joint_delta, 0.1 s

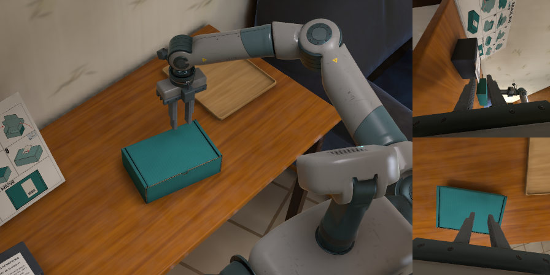R joints 102 12 -112 75 -73 75 58, 691 -37 173, 0 0 -100, 1 -100 0, 34. L joints 60 96 -125 98 53 62 -75, 408 549 93, 85 -52 -9, 12 2 99, 30. Torso joints 698. Base. Camera -269 496 1420, 54 -35 -77, -50 -87 5

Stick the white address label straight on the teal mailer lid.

R501501500503500499501500 L499463506501536479471500 B500500500
